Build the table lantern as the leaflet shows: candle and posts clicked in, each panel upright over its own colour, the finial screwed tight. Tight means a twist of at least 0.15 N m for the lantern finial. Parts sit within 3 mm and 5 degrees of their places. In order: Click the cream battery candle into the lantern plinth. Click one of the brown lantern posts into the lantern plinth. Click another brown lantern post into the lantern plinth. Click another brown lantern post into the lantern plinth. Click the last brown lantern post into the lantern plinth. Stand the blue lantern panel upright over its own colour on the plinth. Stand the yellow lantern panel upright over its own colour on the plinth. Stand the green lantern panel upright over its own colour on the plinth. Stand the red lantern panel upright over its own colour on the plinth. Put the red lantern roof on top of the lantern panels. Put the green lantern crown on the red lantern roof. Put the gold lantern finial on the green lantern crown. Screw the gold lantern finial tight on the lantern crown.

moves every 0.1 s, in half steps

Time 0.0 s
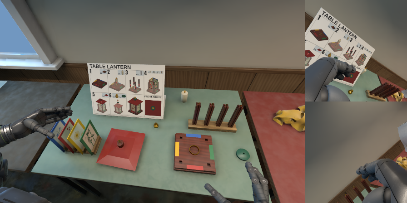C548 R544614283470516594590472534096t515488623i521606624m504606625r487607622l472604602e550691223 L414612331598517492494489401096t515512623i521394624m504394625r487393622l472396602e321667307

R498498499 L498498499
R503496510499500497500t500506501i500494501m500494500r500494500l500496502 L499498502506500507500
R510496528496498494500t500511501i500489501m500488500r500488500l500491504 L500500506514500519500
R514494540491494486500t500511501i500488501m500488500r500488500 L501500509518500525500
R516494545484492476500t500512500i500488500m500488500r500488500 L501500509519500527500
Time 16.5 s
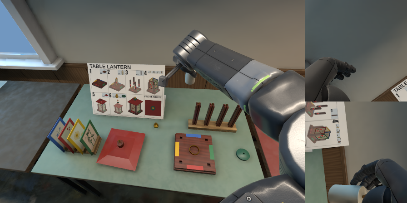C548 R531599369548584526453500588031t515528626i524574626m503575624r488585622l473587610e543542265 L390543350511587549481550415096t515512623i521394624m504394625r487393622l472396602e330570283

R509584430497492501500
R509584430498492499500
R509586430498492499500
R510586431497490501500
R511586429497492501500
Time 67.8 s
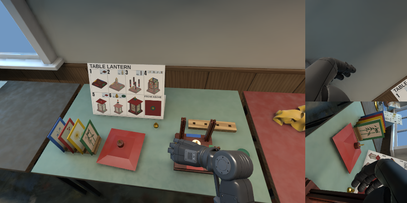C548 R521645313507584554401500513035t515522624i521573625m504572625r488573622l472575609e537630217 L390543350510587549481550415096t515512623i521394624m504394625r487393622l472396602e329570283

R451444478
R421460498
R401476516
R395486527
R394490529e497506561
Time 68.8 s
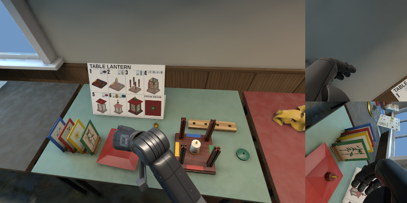C548 R470636324508584553401501513036t515522624i521573625m504572625r488573622l472575609e532633244 L390543350510587549481550415096t515512623i521394624m504394625r487393622l472396602e330570284

R393492530e431524582
R394492529e423522579
R394492529e416518574
R394492529e413512566
R396492527e413506560
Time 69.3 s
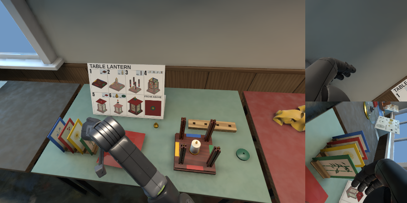C548 R441635332508584553401501513036t515522624i521573625m504572625r488573622l472575609e511638265 L390543350510587549481550415096t515512623i521394624m504394625r487393622l472396602e330570283

R395492527e413502556
R396494527e413496549
R398492528499498502500e414490543
R398492528e419484541
R396492527e439468551
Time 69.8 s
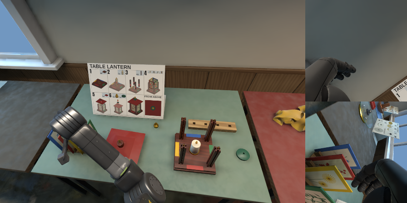C548 R413634340507585552401501513036t515522624i521573625m504572625r488573622l472575609e488636278 L390543350510587549481550415096t515512623i521394624m504394625r487393622l472396602e329569283

R396494527e457448560
R400494529e459440559
R405498527e447454541
R415504524
R428514519
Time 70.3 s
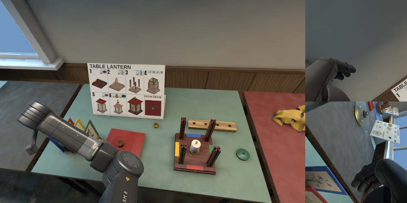C548 R387634347508585553401501513036t515522624i521573625m504572625r488573622l472575609e473624291 L389543350511587549481550415096t515512623i521394624m504394625r487393622l472396602e329570283

R447524515
R468532509
R490532504
R501524498
hold
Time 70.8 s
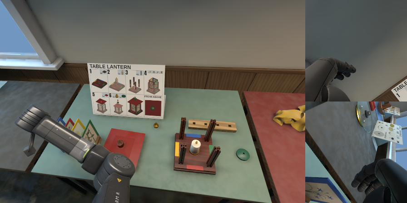C548 R381641349507585553401500513036t515522624i521573625m504572625r488573622l472575609e466624289 L389543350511587549481550415096t515512623i521394624m504394625r487393622l472396602e329569283

R503500499
hold
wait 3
R505498498
R506498496
hold
